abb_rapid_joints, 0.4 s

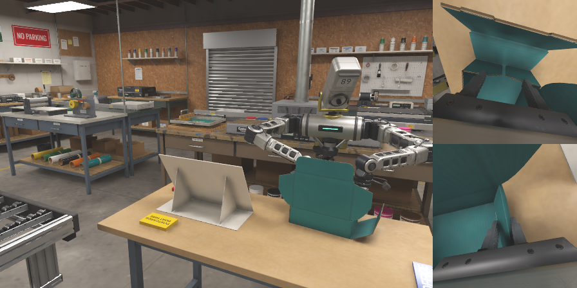R joints 88 27 -111 110 -129 74 -76, 459 -88 49, 46 -6 -88, -15 -99 -1, 25. L joints 82 36 -91 90 -93 81 -46, 484 148 84, 0 -8 -100, 99 -15 1, 77. Torso joints 400. Base. Camera 1745 100 638, -89 -40 -23, -41 91 0
T_ROB_R: MoveAbsJ [87.6,27.4,-111.2,110.5,-129.5,73.5,-76.4], vmax, fine, tool0;
T_ROB_R: g_MoveTo 25.4;
T_ROB_L: MoveAbsJ [82.5,36.4,-90.9,89.6,-93.3,81.0,-45.7], vmax, fine, tool0;
T_ROB_L: g_MoveTo 77.4;
Set_torso [400.1];
Set_base [0.0,0.0,0.0];

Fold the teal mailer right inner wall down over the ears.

T_ROB_R: MoveAbsJ [86.7,28.1,-112.4,110.1,-130.8,72.9,-76.6], vmax, fine, tool0;
T_ROB_R: g_MoveTo 0.0;
T_ROB_L: MoveAbsJ [81.6,36.2,-91.5,89.3,-93.7,80.5,-45.9], vmax, fine, tool0;
T_ROB_L: g_MoveTo 78.0;
Set_torso [399.2];
